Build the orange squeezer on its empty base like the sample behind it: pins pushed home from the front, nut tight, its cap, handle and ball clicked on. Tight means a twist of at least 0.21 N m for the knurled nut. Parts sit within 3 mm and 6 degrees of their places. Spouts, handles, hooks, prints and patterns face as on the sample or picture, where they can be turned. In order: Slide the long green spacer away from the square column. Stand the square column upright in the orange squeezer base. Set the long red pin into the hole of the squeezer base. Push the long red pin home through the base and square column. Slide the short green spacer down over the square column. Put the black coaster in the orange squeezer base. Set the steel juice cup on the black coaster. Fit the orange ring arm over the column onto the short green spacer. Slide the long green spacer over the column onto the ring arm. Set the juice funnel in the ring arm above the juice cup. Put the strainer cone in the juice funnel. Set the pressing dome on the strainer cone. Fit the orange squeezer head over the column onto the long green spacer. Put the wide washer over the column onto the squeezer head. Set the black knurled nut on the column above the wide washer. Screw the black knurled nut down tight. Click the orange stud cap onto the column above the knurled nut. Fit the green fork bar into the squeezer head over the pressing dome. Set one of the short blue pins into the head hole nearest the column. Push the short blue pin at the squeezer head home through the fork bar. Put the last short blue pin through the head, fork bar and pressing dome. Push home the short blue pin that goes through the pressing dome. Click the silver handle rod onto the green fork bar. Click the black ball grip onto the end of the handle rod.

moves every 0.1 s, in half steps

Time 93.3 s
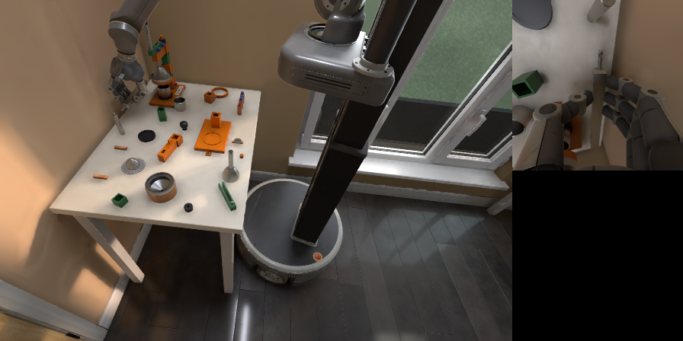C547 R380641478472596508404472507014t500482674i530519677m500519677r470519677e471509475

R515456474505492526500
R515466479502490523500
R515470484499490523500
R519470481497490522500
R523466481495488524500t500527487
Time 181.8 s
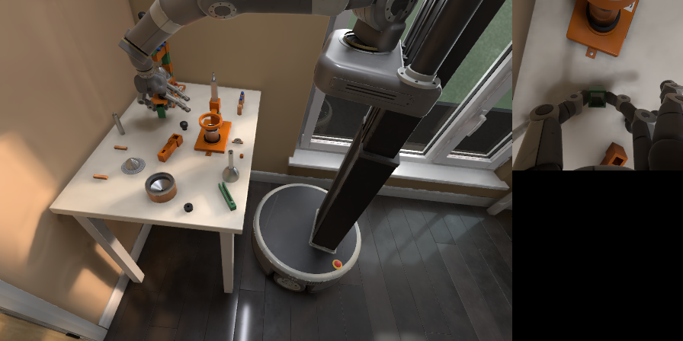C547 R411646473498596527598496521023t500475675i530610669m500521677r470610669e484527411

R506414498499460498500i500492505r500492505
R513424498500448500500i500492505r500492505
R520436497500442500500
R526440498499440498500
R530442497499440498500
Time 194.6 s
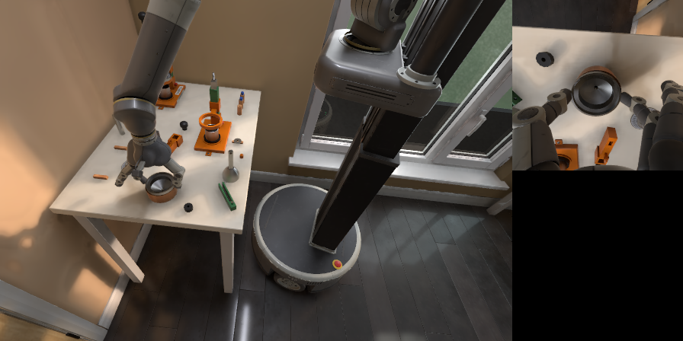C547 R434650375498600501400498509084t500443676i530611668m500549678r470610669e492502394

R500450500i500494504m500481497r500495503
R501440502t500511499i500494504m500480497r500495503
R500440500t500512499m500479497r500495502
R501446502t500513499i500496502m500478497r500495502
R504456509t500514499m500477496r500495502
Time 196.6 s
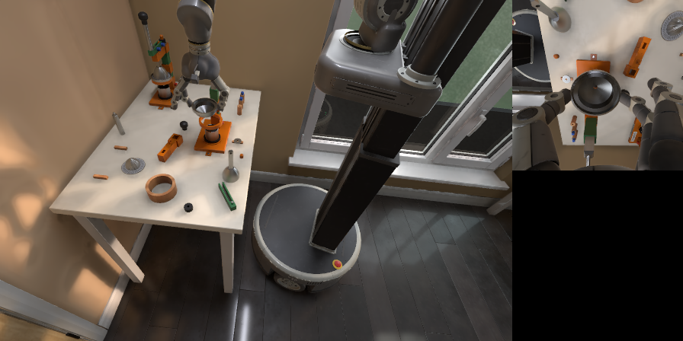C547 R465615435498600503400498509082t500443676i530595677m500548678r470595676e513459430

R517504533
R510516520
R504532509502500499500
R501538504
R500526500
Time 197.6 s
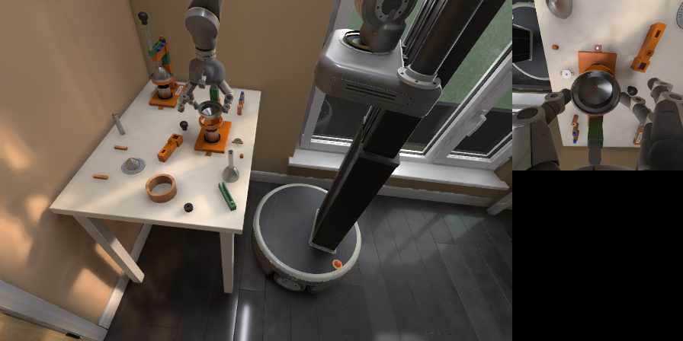C547 R467622441499600504400498509082t500443676i530595677m500548678r470595676e509463433

hold
R497508502497500502500
R495516506494500505500
R496518508
R500518503
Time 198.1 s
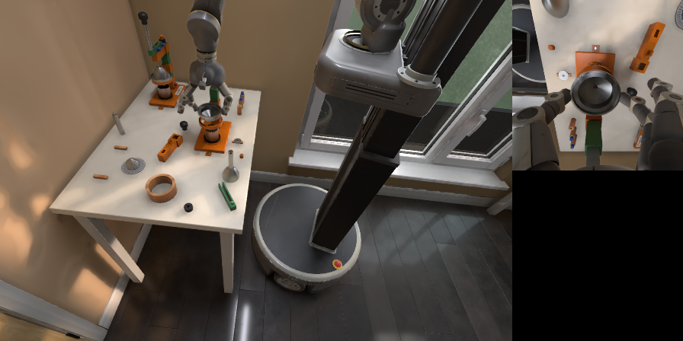C547 R467625442497600501400497509082t500443676i530595677m500548678r470595676e508465437

R500516497
R499514498
R501516502
R501522502
R501522502
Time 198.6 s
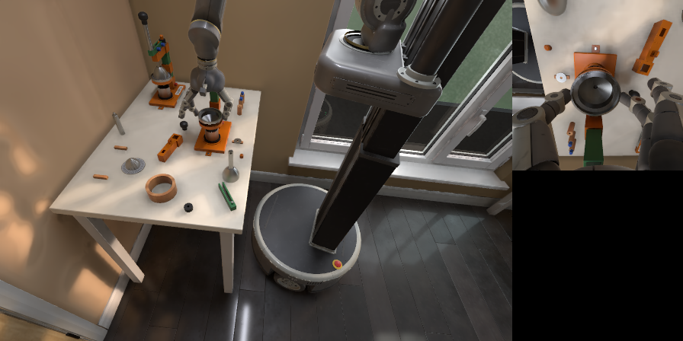C547 R467631441497600501400497509082t500443676i530595677m500548678r470595676e505469437

R501516502
R501510502
R500506500
hold
hold
R500500500
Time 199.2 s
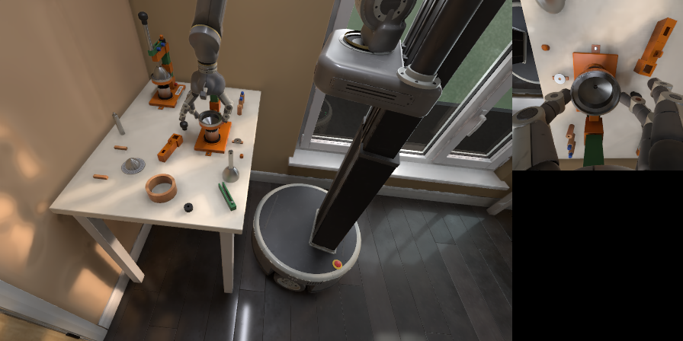C547 R467633442497600501400497509082t500443676i530595677m500548678r470595676e503471437

hold
Rt500511500m500482498
Rt500504500m500494499
Rt500499500m500501500
Rt500498500m500502500
Rt500497500m500503500
hold
Rt500498500
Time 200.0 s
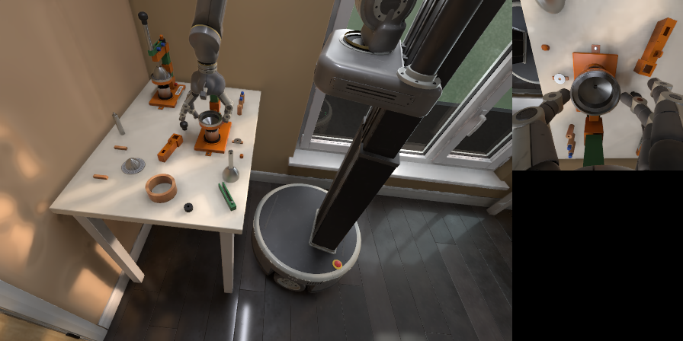C547 R467633442497600501400497509089t500439676i530595677m500551678r470595676e503471437

Rt500496500i500509496m500505500r500509496
R500496500t500494500i500517491m500511500r500519490
R500478500i500521487r500520488
R500460500t500498500i500517488m500506500r500516489
R500456500t500501500r500512491
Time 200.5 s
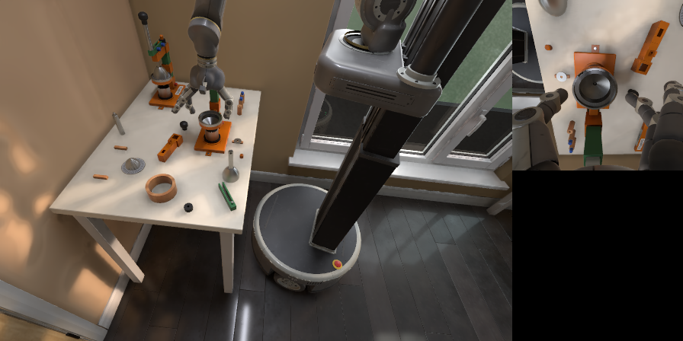C547 R467627442496600501400496509105t500434676i530617663m500562678r470617663e506468437

R495462496i500508493r500508493
R478476487i500506495r500505496
R461490477499500498500r500502498
R440498462r500504496
R421498454r500503497
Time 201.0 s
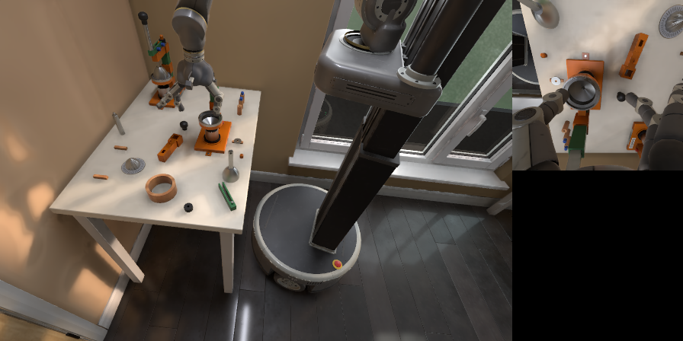C547 R456623435497600500400497509103t500436676i530625657m500562678r470622659e506466434

R411498447500500497500r500503497
R408498443r500504496
R408500443
R410500445
R408500446500500500500
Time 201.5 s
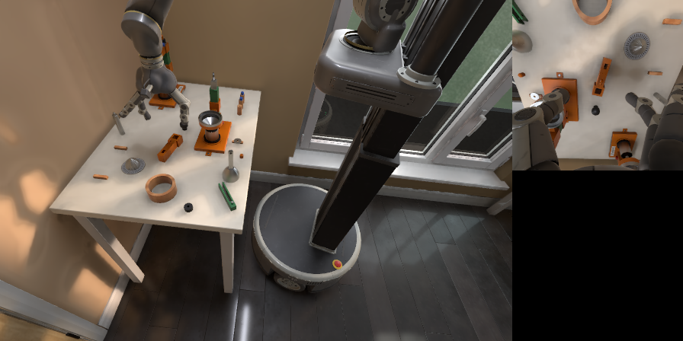C547 R431622420499600501400499509103t500436676i530625657m500562678r470622659e497478424

R407500445r500503498
R408506443498500501500
R410512445498500501500
R419520451
R430530460498500501500
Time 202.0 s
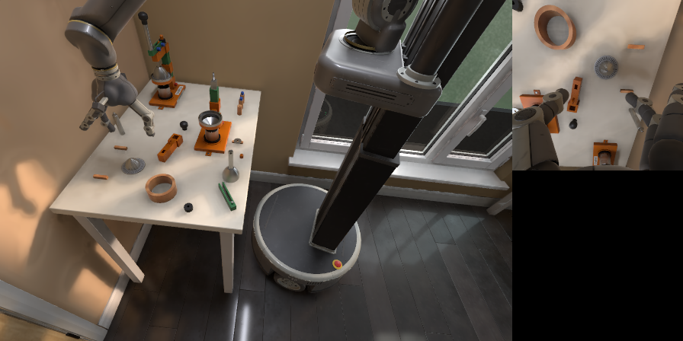C547 R406626405501600500400501510103t500436676i530625657m500562678r470624657e488499416

R451538471
R468546484
R484562492
R494576499500500500500
R498576501
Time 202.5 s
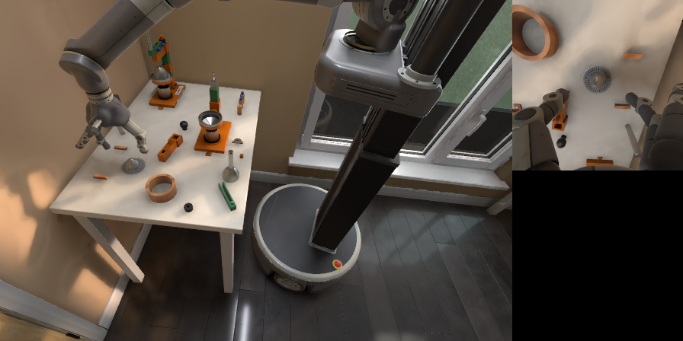C547 R400642402502600500400502510103t500436676i530625657m500562678r470625657e484521413

R498562501
R500534500500500503500
hold
hold
R501500502
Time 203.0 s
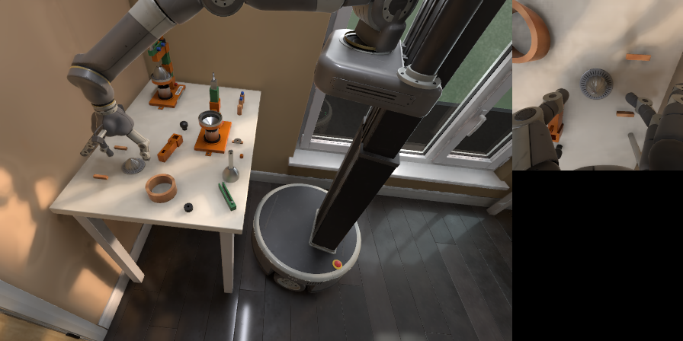C547 R400649402501600500400501510103t500436676i530625657m500562678r470625657e483528413

hold
hold
hold
R500518500t500508500m500492500
R500536500t500512500m500488500
R502540499m500488500
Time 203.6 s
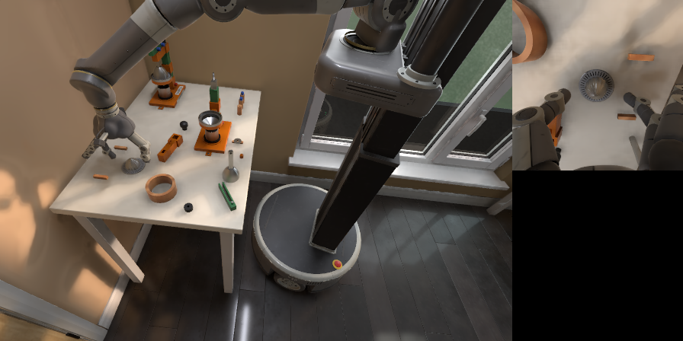C547 R401653402501600500400501510091t500442676i530625657m500555678r470625657e483532413

R500532500t500507500m500488500
R500524500t500504500m500495500
R500518500t500504500m500495500
R500510500t500504500m500496500
Rt500505500
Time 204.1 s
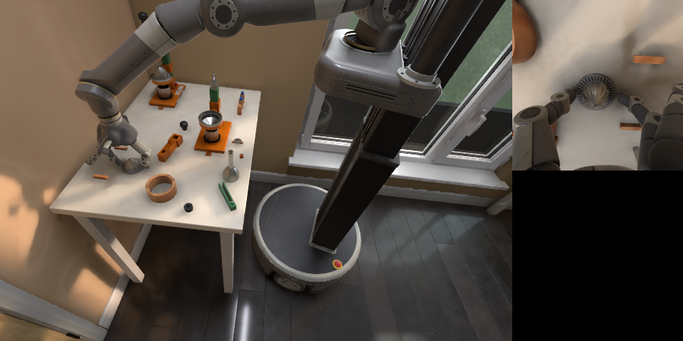C547 R400659402501600500400501510072t500449676i530625657m500545678r470625657e484539413

Rt500505500
Rt500501500m500499500
Rt500504499i500499501m500492499r500497502
Rt500508499i500495504m500486498r500493506
Rt500512498i500491507m500481496r500492506
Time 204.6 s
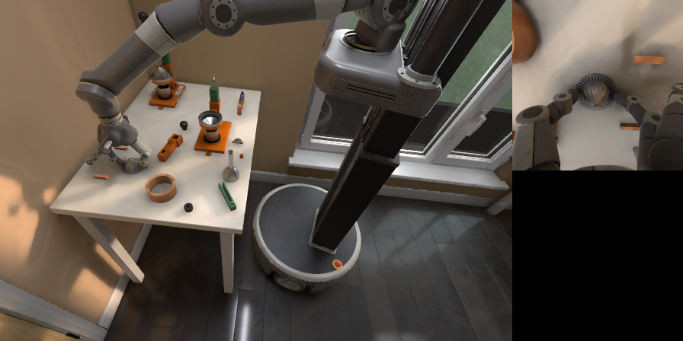C547 R400659402501600500400501510059t500455676i530623659m500538677r470621659e484538413

Rt500513498i500492506m500482497r500492506
R500496500i500492506m500486497r500492506
R500480500i500492505r500492505
R500460500i500492505r500492505
R500432500i500492505r500492505
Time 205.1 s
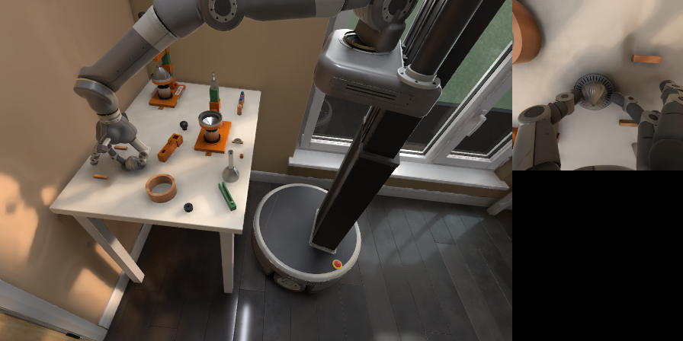C547 R400655402501600500400501510053t500458675i530609668m500534677r470609668e483534413

R504414502i500492505r500492504
R517412510i500492505r500492504
R535422521i500492504r500493504
R555436534502500499500
R571446542i500496502r500496503
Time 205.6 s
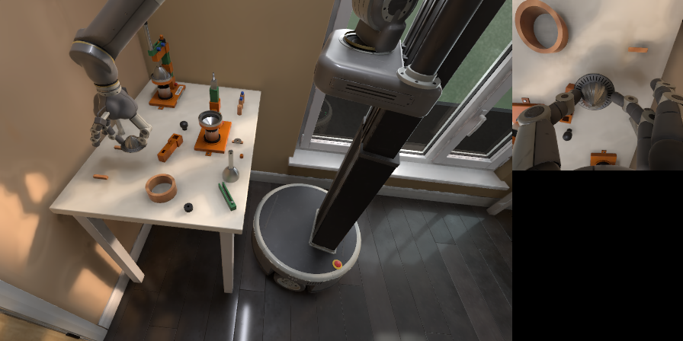C547 R408634406500600500400500509053t500458675i530598675m500534677r470598674e486505415

R581458549
R586468553
R592478554502500496500
R592482554
R591484552
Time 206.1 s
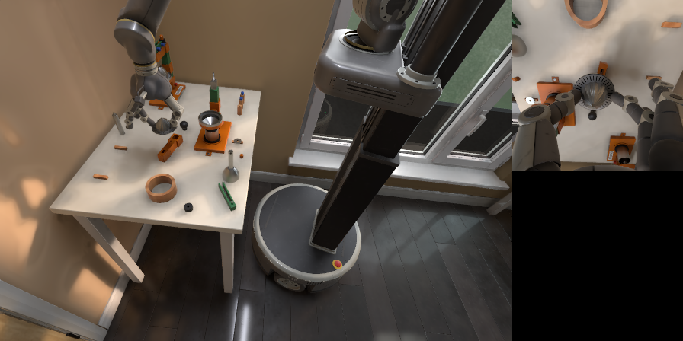C547 R432626420500600501400500509053t500458675i530596676m500534677r470596676e496481423

R590482555502500499500
R590482555
R591484552
R584488550
R576490546
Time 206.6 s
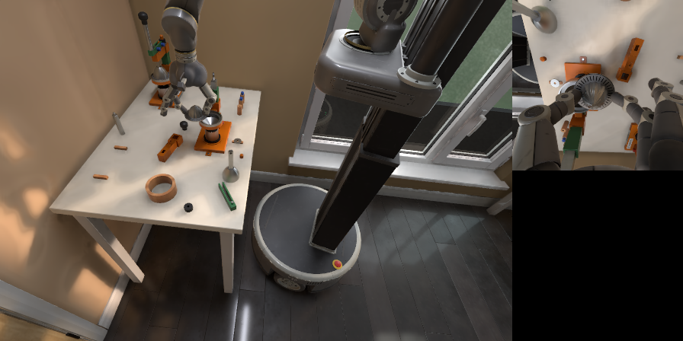C547 R457621435500600502400500509053t500458675i530596676m500534677r470596676e506467431

R558494534
R539500523
R520516513
R506528505502500499500
R501520502
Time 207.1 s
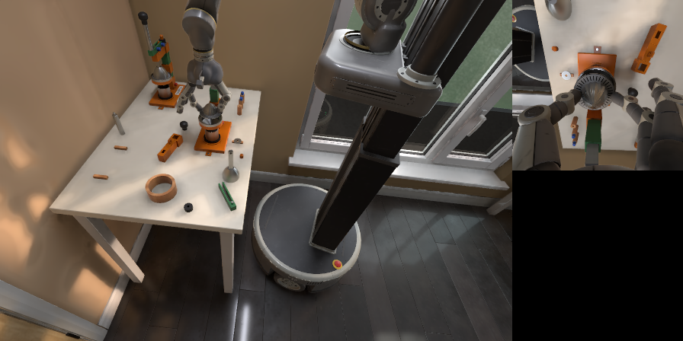C547 R466623440500600502400500509053t500458675i530596676m500534677r470596676e507465435

R500506500502500499500
hold
R500500500
hold
hold
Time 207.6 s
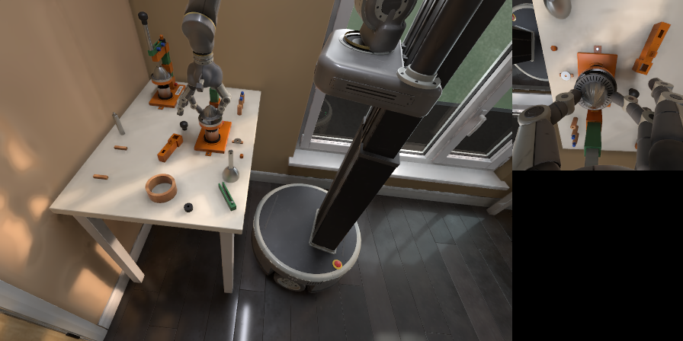C547 R466625440501600503400501509053t500458675i530596676m500534677r470596676e507466434

hold
R498502501498500504500
R496506501499500508500
R498508501
R500510500
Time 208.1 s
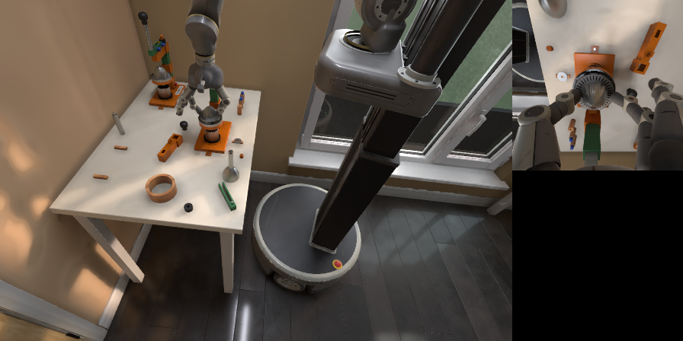C547 R466626441497600502400497509053t500458675i530596676m500534677r470596676e506466435

R500512500
R500512500
R502510499
R500506500
hold
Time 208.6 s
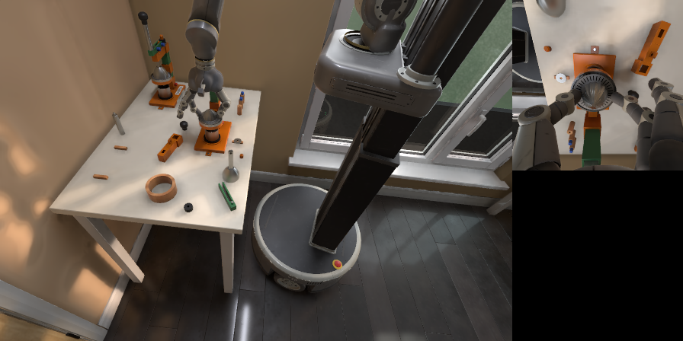C547 R466629441497600502400497509053t500458675i530596676m500534677r470596676e505469435

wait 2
Rt500509499i500502499m500488497r500502499
Rt500504500i500513493m500496499r500513492
Rt500499500i500523486m500504500r500517490
Rt500497500i500520487m500507500r500521486
Ri500514489m500508501r500516489
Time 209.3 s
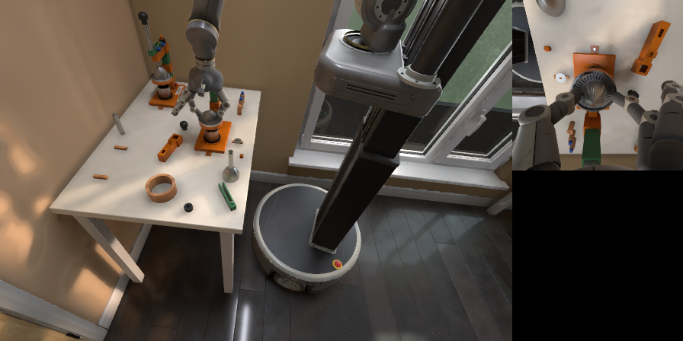C547 R466629441497600502400497509054t500459676i530613667m500536677r470609669e505469435

Ri500509492m500505501r500512491
Rr500507494
Rt500498501r500503497
R502490499t500498501
R502468499
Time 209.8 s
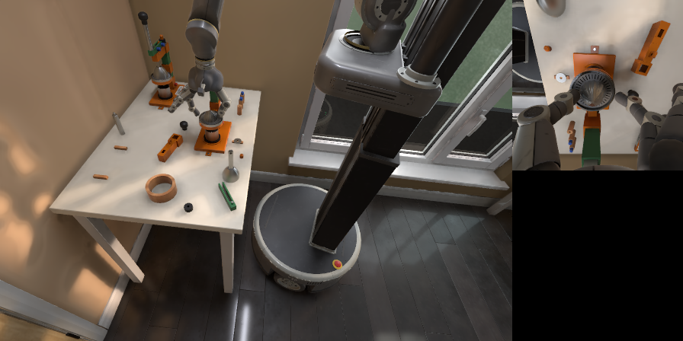C547 R466629441497600502400497509063t500456676i530624657m500542678r470624657e505468435

R500456500500502500500
R502458499500508500500t500501500
R500470493500516500500
R494484485500520500500
R492494476500524500500
